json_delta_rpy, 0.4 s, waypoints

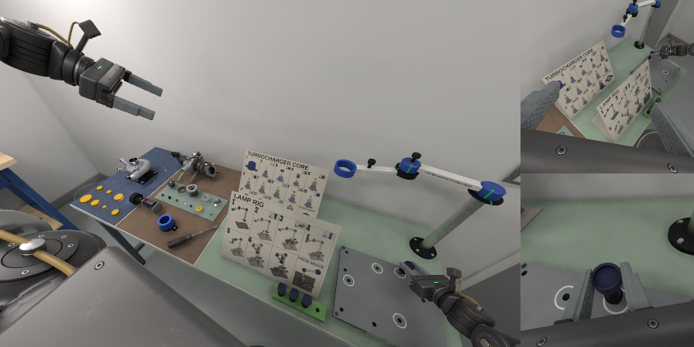R 660 -300 87, 75 45 -48, 52 -86 0, 32. L 401 496 645, 58 -60 -55, -75 -65 -9, 110. Base. Camera 124 41 823, 65 36 -67, 49 -87 0

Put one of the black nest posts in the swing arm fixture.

{"right": {"position": {"x": 0.2, "y": -0.2, "z": -10.2}, "grip": 0.16}, "left": {"position": {"x": -0.1, "y": 0.0, "z": 0.0}}}
